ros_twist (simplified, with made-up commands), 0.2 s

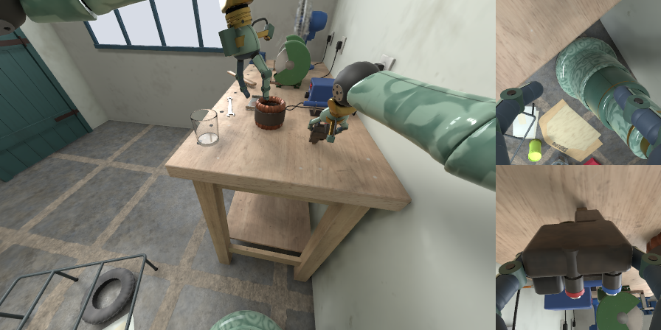R 542 -37 85, 58 5 -81, -7 100 1, 52, tips 0 -32 97, 0 31 97. L 413 116 204, 1 -27 -96, -54 -81 22, 42, tips 0 27 97, 0 -26 97. Camera 111 28 313, 70 24 -67, 32 -95 0

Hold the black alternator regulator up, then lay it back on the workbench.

right_twist: {linear: {x: -0.090, y: 0.088, z: 0.039}, angular: {x: 0.07, y: -0.38, z: 0.47}}
right_gripper: {position: 0.036}
right_thumb: {thumb_x: 0.000, thumb_y: 0.098, thumb_z: -0.087}
right_index: {index_x: 0.000, index_y: -0.095, index_z: -0.150}
left_twist: {linear: {x: 0.065, y: -0.024, z: -0.027}, angular: {x: -0.16, y: -0.07, z: -0.39}}
left_gripper: {position: 0.043}
left_thumb: {thumb_x: 0.000, thumb_y: 0.000, thumb_z: 0.000}
left_index: {index_x: 0.000, index_y: 0.000, index_z: 0.000}
